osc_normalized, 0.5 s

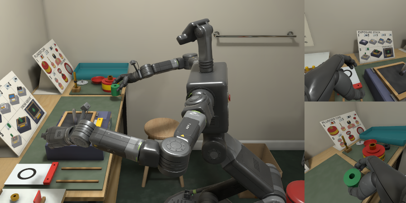R 590 -308 97, 57 53 -62, 68 -74 0, 44, tips 12 17 124, 23 76 125, 6 76 126, -10 41 57, -21 40 52. L 562 420 189, 30 -63 -72, -95 -22 -20, 70, tips 15 -4 124, 24 -89 125, 6 -89 125, -10 -41 66, -21 -39 60. Base. Camera 1 1318 831, 19 -88 -44, -98 -22 0

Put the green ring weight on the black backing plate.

[0.047, 0.584, 0.310, 0.002, -0.003, 0.301, 0.39, 0.000, 0.000, 0.000, 0.000, 0.000, 0.000, 0.000, 0.000, 0.000, -0.006, 0.011, -0.003, -0.002, 0.006, -0.005, 0.002, 0.004, -0.002, 0.000, 0.000, 0.000, -0.44, 0.000, 0.000, 0.000, 0.000, 0.000, 0.000, 0.000, 0.000, 0.000, 0.000, 0.000, 0.000, 0.000, 0.000, 0.000, 0.000, 0.000, 0.000]
